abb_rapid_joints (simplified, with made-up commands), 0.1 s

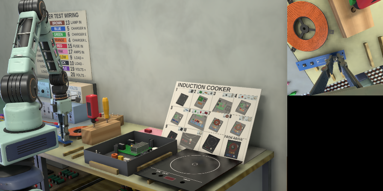R joints -38 35 -5 122 6 23 37, 361 228 39, 0 0 -100, -15 -99 0, 15. Torso joints 378. Base. Camera -723 -1324 613, 71 67 -21, 67 -74 -7
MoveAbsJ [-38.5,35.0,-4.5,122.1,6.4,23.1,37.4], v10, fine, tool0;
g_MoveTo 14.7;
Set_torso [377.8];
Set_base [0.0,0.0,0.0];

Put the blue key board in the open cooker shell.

MoveAbsJ [-38.4,31.9,-5.0,123.0,6.0,25.2,37.3], v150, fine, tool0;
g_MoveTo 7.7;
